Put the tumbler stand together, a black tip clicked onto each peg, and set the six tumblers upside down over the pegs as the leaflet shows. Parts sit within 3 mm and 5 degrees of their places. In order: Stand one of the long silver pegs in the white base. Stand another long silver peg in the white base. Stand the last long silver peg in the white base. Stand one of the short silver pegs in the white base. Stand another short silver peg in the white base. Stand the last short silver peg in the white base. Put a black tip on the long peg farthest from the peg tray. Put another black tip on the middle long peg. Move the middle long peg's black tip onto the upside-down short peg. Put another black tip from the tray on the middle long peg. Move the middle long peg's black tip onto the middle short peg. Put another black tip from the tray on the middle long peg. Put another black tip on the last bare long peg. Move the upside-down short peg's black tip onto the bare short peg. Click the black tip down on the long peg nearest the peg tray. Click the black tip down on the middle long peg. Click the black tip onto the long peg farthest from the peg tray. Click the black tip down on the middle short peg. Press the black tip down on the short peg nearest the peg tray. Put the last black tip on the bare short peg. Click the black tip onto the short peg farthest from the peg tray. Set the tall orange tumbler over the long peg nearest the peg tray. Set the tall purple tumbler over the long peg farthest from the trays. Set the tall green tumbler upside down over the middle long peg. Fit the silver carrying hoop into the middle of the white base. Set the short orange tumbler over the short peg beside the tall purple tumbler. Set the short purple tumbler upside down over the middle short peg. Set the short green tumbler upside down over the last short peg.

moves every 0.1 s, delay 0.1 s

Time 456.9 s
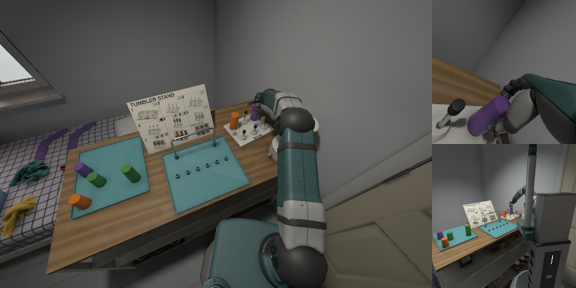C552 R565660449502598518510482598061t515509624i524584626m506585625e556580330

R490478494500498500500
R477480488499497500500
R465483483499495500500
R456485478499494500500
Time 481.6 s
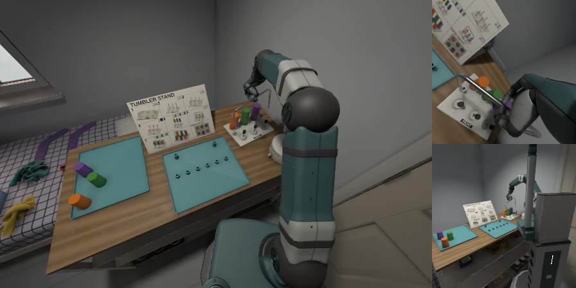C552 R546625415529595486460525588000t518535606i519552608m507545562e547553311

R503515506497501500500t500507496
R503512504498501500500
R502507502
R501504501499500500500
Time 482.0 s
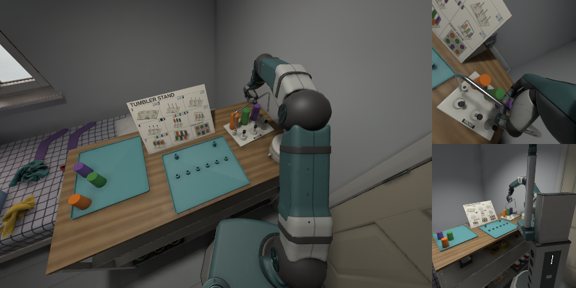C552 R547631417529594482461529588000t518535606i519552608m507545562e547557315

hold
hold
hold
R497502506
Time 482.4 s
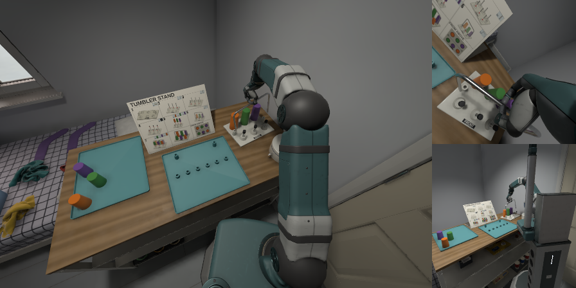C552 R547631417529594481461529587000t517535606i519552608m507545562e548558316

R494504512i503487490
R495506512500499500500
R497506509
R499506504
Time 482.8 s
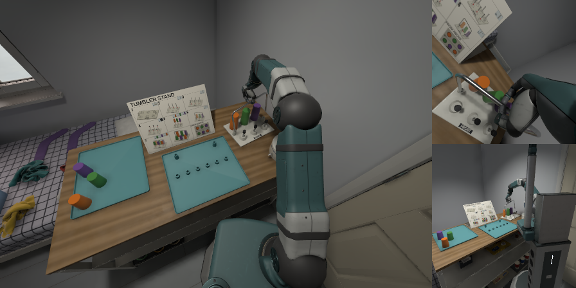C552 R546633421529594481461530587000t517535606i519552608m507545562e547562319

R501507502
R502507501
R503507502
R506507504500498499500
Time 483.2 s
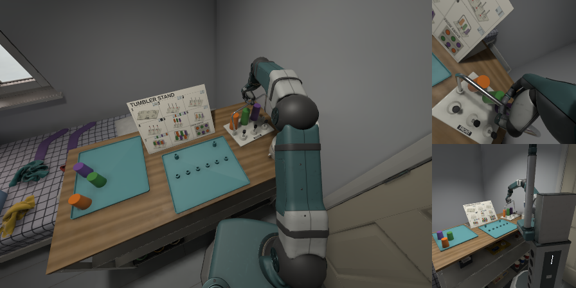C552 R546637422529594481461529587000t517535606i519552608m507545562e547564321

R510507506500497498500
R511506506501496498500
R511505506501497498500
R508504504501498498500
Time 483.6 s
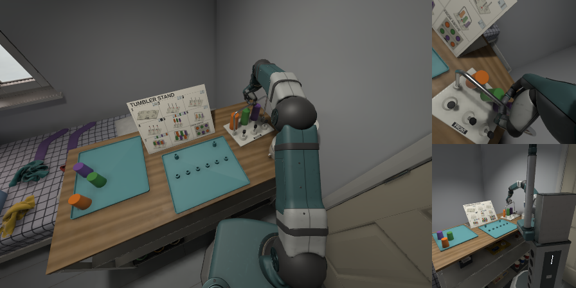C552 R549639425532593483458530585000t517535606i519552608m507545562e548567323

R506503503
R503501501500499499500
hold
hold
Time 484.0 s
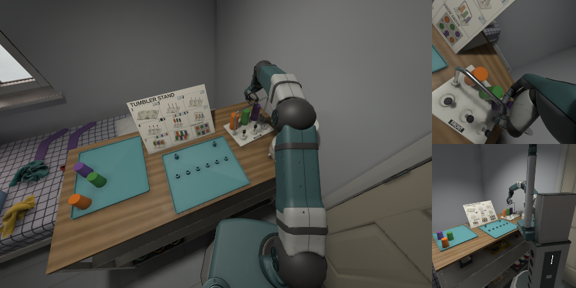C552 R551640426533593484456530585000t517535606i519552608m507545562e549568324

R501500500500501500500
R502500500499502500500
R503501500
R503501501499502500500
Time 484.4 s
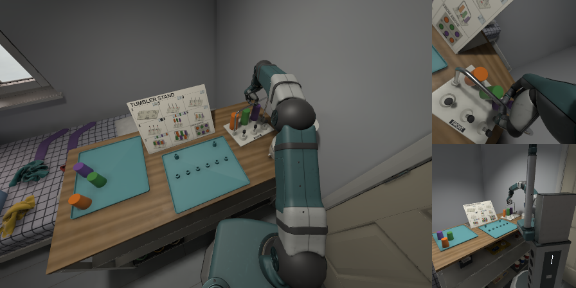C552 R552640426533593483457531585000t517535606i519552608m507545562e549569324

R503501501499501500500
R504502502
R504503502t501506497i503487489
R504503502500499499500
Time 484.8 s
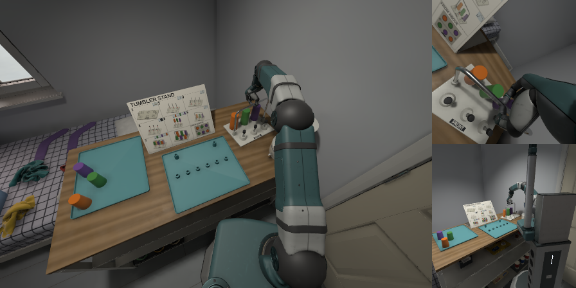C552 R553641426532593481458532585000t517535606i519552608m507545562e549571325

R504503502
R504502502500499499500
R503501501
hold
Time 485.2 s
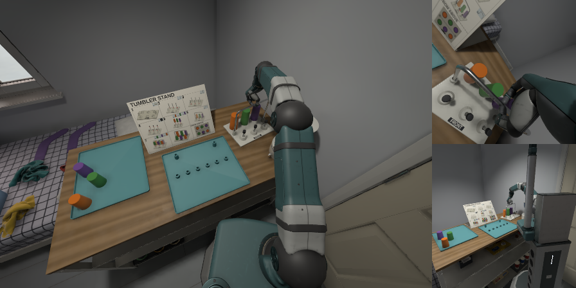C552 R554643427533592481457532584000t517534606i519552608m507545562e550572326

hold
R501505500
R501510500
R501513500
R501511500
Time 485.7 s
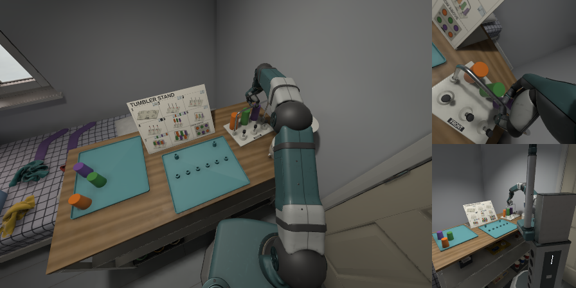C552 R554646427533592481457532584000t517534606i519552608m507545562e550573327

R501508500
R501505500
hold
hold
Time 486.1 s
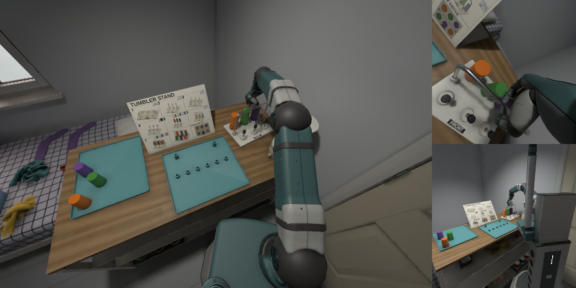C552 R554649427533592481457532584000t517534606i519552608m507545562e550574327

hold
R501500500t501503499i502493495
Rt500500501i500499500
Rt500498500i499502500
Rt499495501i497504500
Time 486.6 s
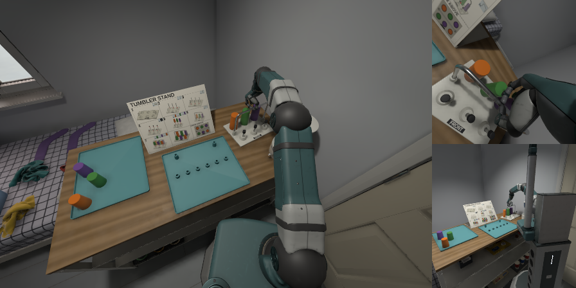C552 R554648427533592482457532585000t517534607i521553609m507545562e550574327

Rt499489499i498513499m500499503
Rt499487500i497518499m500499506
Rt500494499i498512499
Rt501501500m500500506
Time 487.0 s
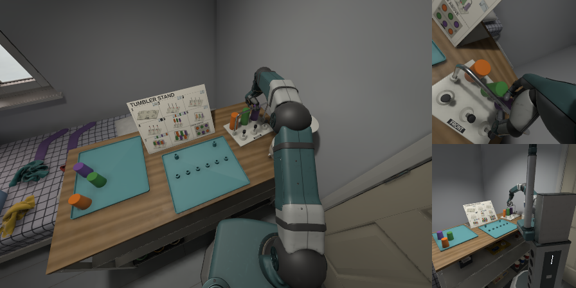C552 R554649427533592482457532584019t516522607i517567608m507544566e550574327

R500496500i500499500m500500506
R500488500t501503500m500500505
R500480500
R500476500m500500502
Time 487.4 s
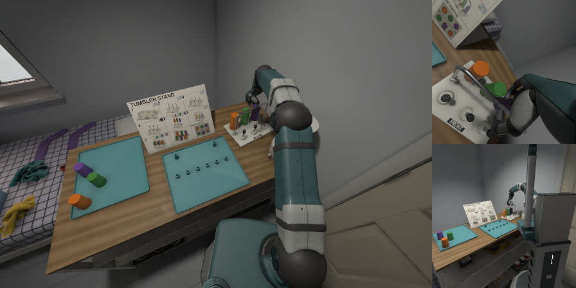C552 R554645427533592482457532584016t517525607i517568607m507544573e550573327

R500478499500500500500
R500482500
R500489500
R500494500
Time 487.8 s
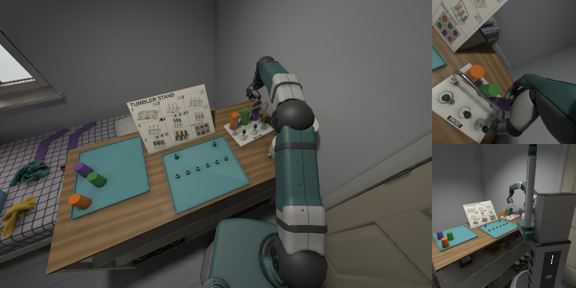C552 R554637427533593482457532585015t517526607i517568607m507544574e550571326

R501497500
hold
R500500500
hold
hold
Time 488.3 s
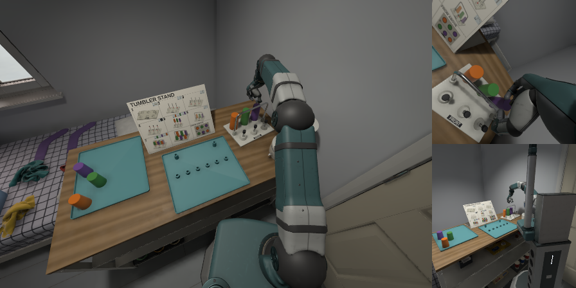C552 R554636427533592482457532585015t517526607i517568607m507544574e550571326

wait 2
Rt500498504i500504506m499500504
Rt501488513i500516515m498504522
Rt502475517i504528517m498526543
Rt501468512i504528510m500552544
Rt500474504i503519502m501553528
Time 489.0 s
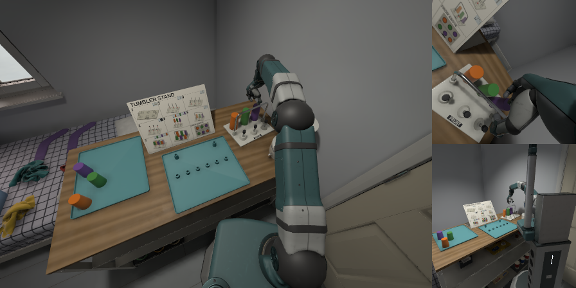C552 R554636427533592482457532585037t518514619i518586623m505547597e550571326

Rt497485500i504506500m501539509
Rt497494499i503504499m501519500
hold
hold
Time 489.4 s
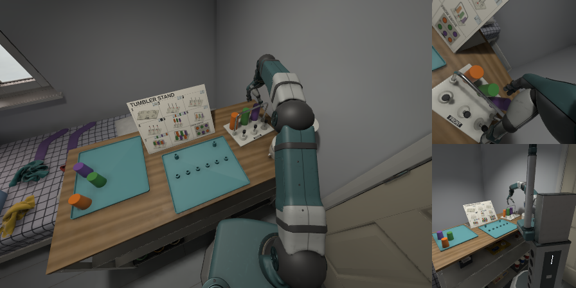C552 R554636427533592482457532585096t516489623i523603625m506603626e550571326

Rm500501500
hold
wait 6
R491501494500499500500t499508501i500494501m500495500
R480502488501497500500t499517501i500484501m500488500
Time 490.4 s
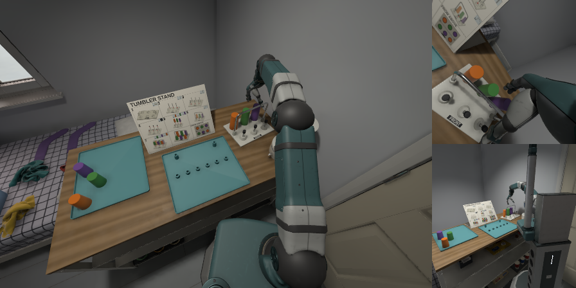C552 R554636427533592482457532584096t516488623i523606624m506606625e550571326

R467503480501496500500m500488500
R459505474501495501500t500513500i501488500m500488500
R455506472502495501500t500506500m500488500
R453505472502495501500t500505500i500495500m500495500
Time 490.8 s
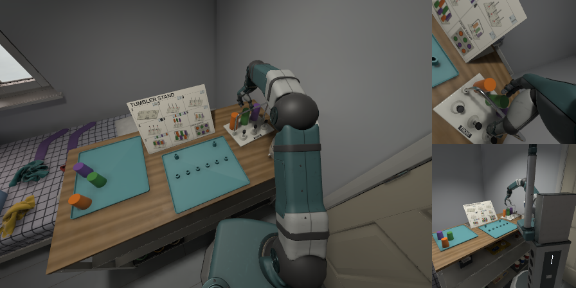C552 R537638417534593487451530582067t515507624i524588625m506590625e543559316

R452505471502494502500m500495500
R452506471502494502500t500505500m501500500
R452506471502494502500t501509500i500497500m500497500
R452505471502494502500t500499500i500499500
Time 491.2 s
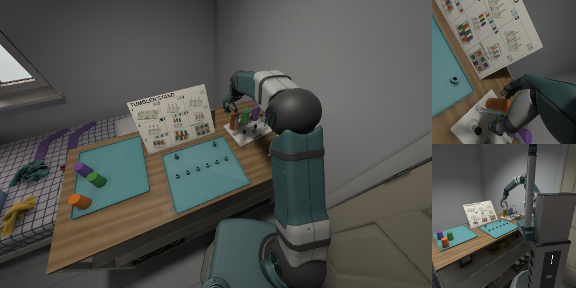C552 R520640406533594492444526579060t515511624i524585625m507586625e538552310

R452505471502495503500t500497500
R452506471502495503500i500501500
R452506471502494503500
R452506471502494503500
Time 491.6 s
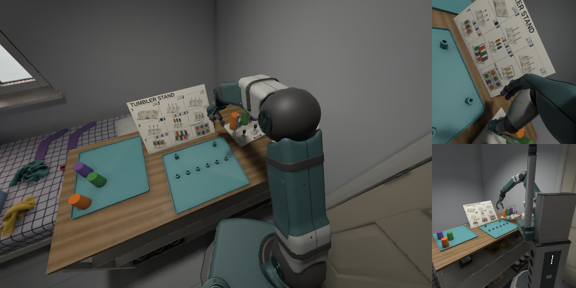C552 R500643394529596498436521574059t515510624i524584625m506584625e532547302

R452506471502494503500
R452506471502494504500
R452506471502494504500
R452506470502493504500
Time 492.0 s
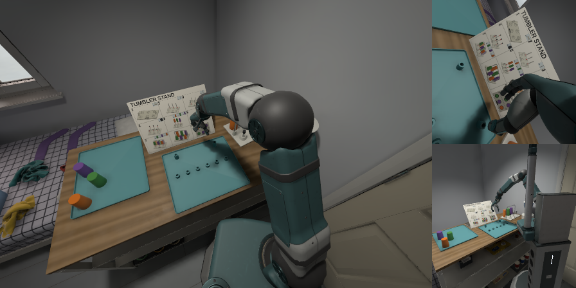C552 R480646383525597504429515569060t515510624i524584625m506584625e526545297

R452506470502493504500
R452506470501494504500
R453506470501494505500
R453505471501494505500
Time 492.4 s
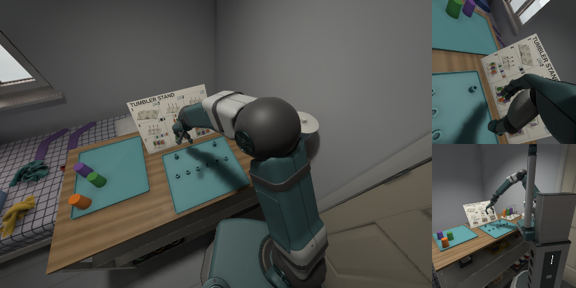C552 R458649369518598509421509561060t515510624i524584625m506584625e518545292

R452505470501494505500
R452506470501494505500
R452506470501494505500
R453506470500494505500
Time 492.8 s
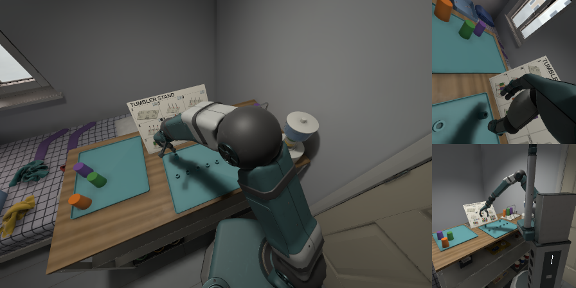C552 R440651359511599511416503554060t515510624i524584625m506584625e513546289

R453506470500495505500
R453506470500495505500
R453506470500495505500
R453506470500495505500
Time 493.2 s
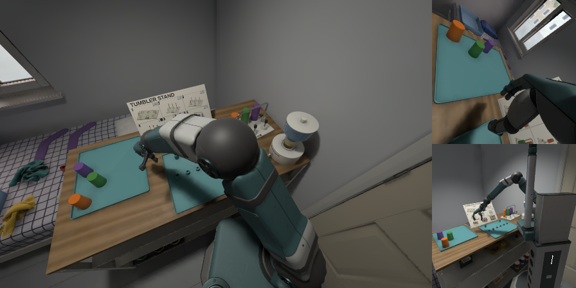C552 R420653347504599512412498548060t515510624i524584625m506584625e504550287

R453506470500495505500
R453506470499495505500
R454506470499495505500
R454506470499495505500
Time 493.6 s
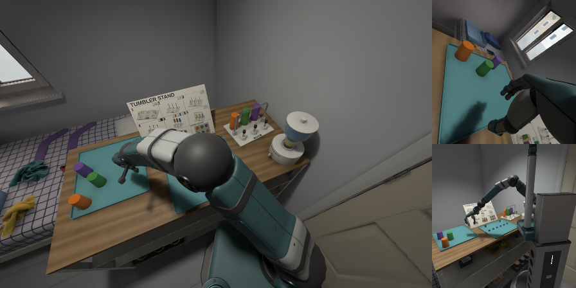C552 R398656333495599511409491540060t515510624i524584625m506584625e492558283

R454506471499495505500
R454506471499496504500
R454507471499496504500
R453507471499496504500
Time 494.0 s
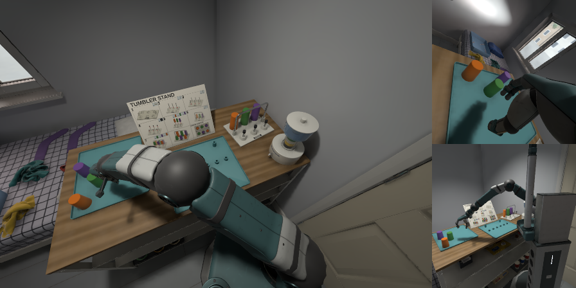C552 R380659323490599509407488535060t515510624i524584625m506584625e485565281

R453507471499496504500
R454507472499496504500
R457507473499496503500
R461507475499496503500
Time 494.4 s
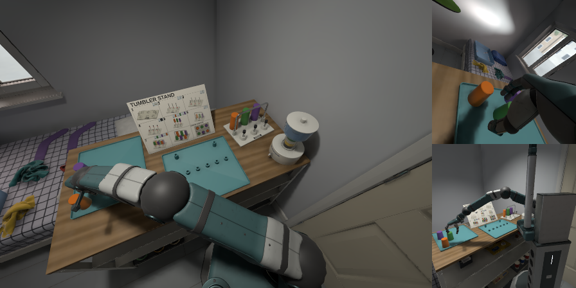C552 R360662311485599506406484530060t515510624i524584625m506584625e475578277

R470505481
R480503487500498502500
R489501493
R494501496
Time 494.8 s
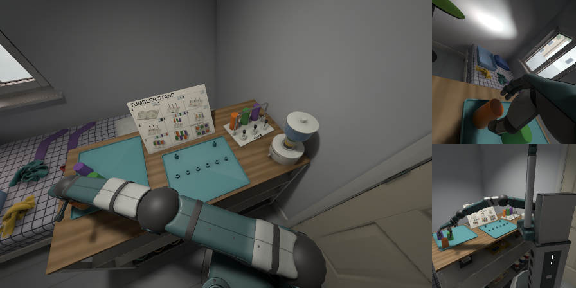C552 R349664304483598505405482526060t515510624i524584625m506584625e469593275

hold
hold
hold
R496501505
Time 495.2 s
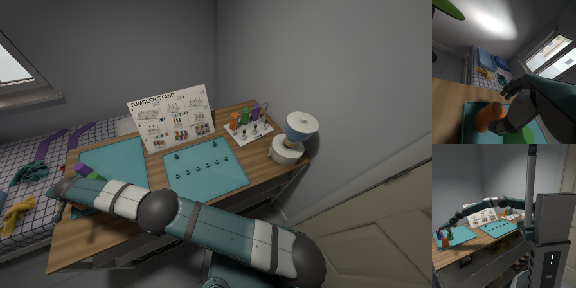C552 R348664303482598505405482526060t515510624i524584625m506584625e468595274

R492503509500501501500
R494513508
R498520504
R500520501
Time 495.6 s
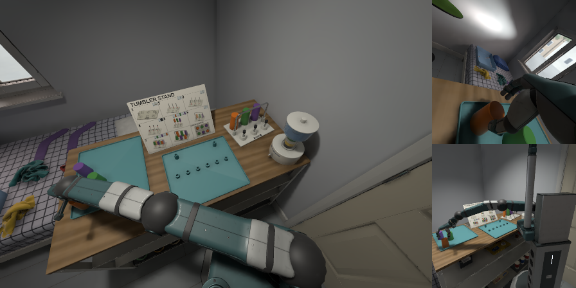C552 R346668306482598505405481527060t515510624i524584625m506584625e467602275

R500514501
R500509500
R501505500
hold
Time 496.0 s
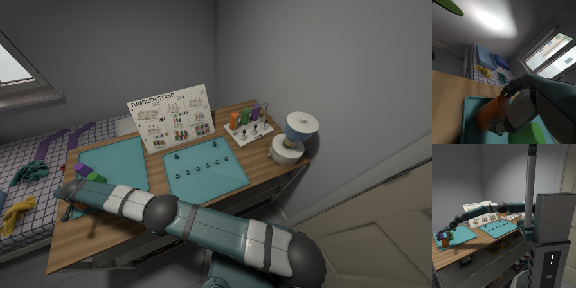C552 R346673306482598505406481527060t515510624i524584625m506584625e466607276

hold
R500500500t500506500i500495500m500495500
hold
Ri500495500m500495500
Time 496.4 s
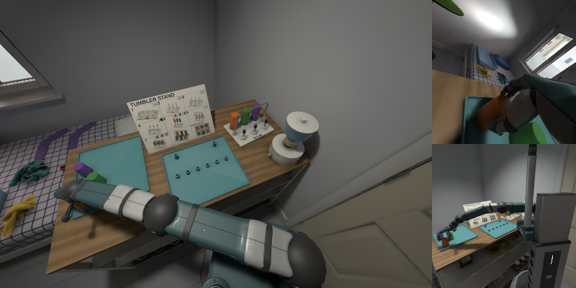C552 R346674306482598505406481527055t515512624i524582625m506582625e466607276

Rt500504500i500495500m500495500
Rt500504500i500495500m500495500
Ri500495500m500495500
Rt500501500i501500500m501500500
Rt500505500i500499500m500499500
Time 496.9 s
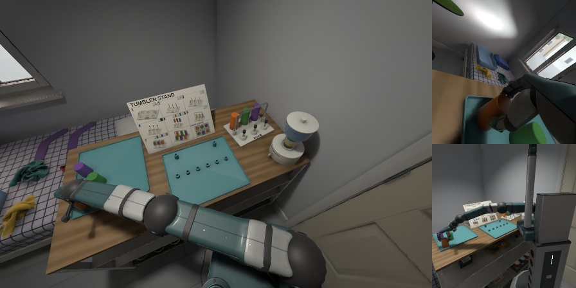C552 R346674306482598505406481527045t515516624i524576625m506576625e466608276

Rt501509499i499497500m500497499
Rt501511498i499495499m500495498
R501498500
R504491499t501511499i500493499m500493499
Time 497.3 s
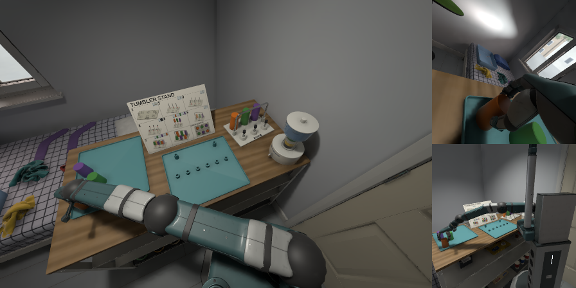C552 R346674306482598505406481527044t515517624i524576626m506576625e466608276

R509482498m500494499
R521476495
R533474492
R543476490
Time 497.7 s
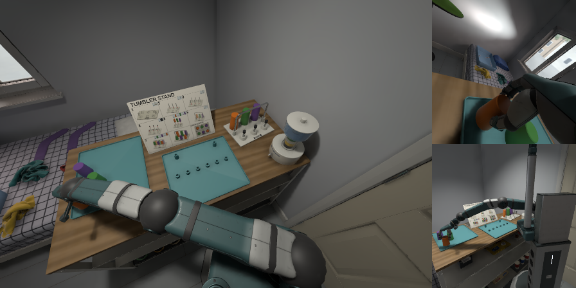C552 R352666304481598505406480527043t515517625i524575625m507575625e471586274

R547479489499501499500
R550484488
R552488487
R553491487500500499500
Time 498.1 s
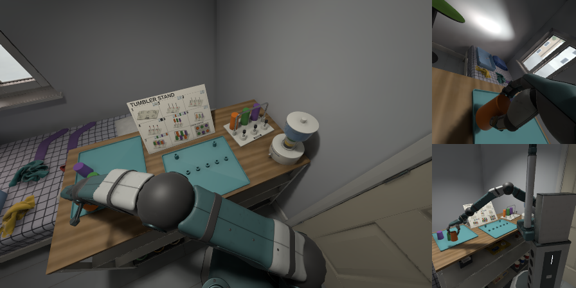C552 R369659300481598505406480528043t515517625i524575625m507575625e480567272

R552492487
R550493488
R547494489
R536496491
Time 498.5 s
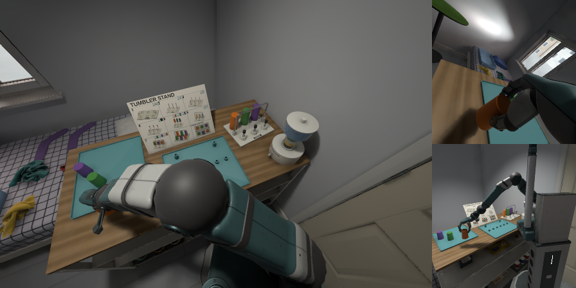C552 R391655295481598506406480528043t515517625i524575625m507575625e493551269

R525498494
R514500497499500499500
R507500498
R503500499
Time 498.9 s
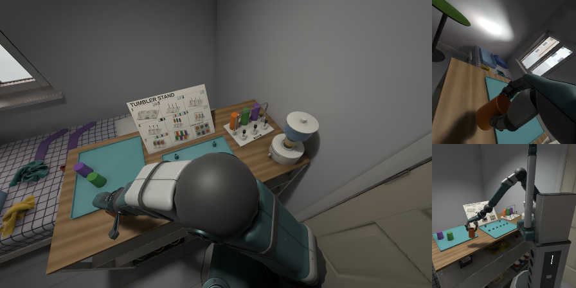C552 R403654292481598506406480528043t515517625i524575625m507575625e500545267

hold
hold
R500499500500500500500
B495500505
B485500514
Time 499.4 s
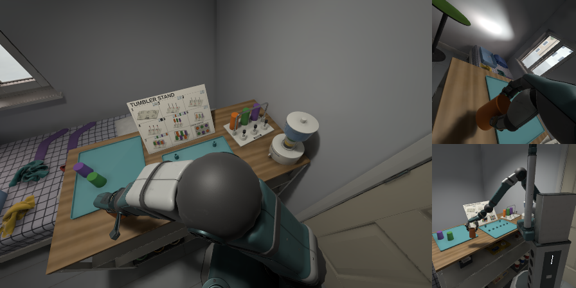C552 R404654292482598505406481528043t515517625i524575625m507575625e501545266

B472500523
B460499528
B450499536
R500500499 B443499543
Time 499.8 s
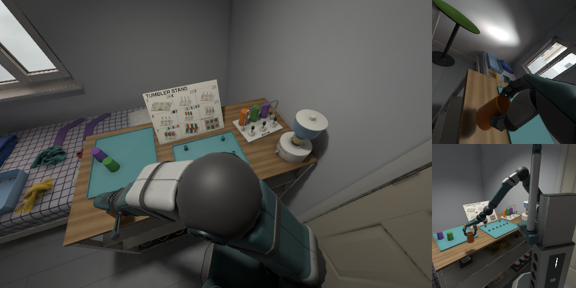C552 R404654291482598505406481528043t515517625i524575625m507575625e501545266

R500500498 B439499549
B436498554
R501499499 B437498555
B440499552
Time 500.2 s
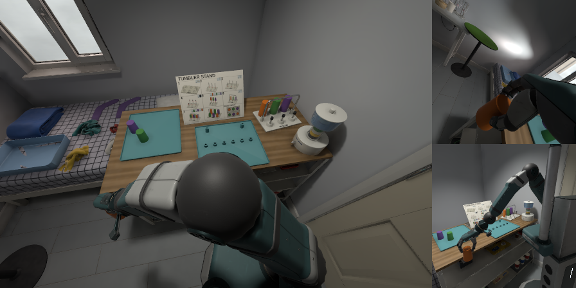C552 R404654291482598505406481528043t515517625i524575625m507575625e501545266

B446499547
B455500542
B466500533
B478501522
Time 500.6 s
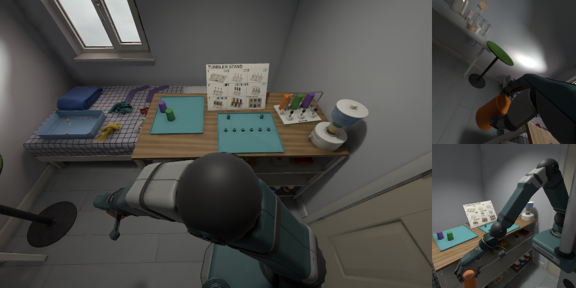C552 R404654292482598505406481528043t515517625i524575625m507575625e501545267

R501500502 B490501511
R501500502
hold
hold
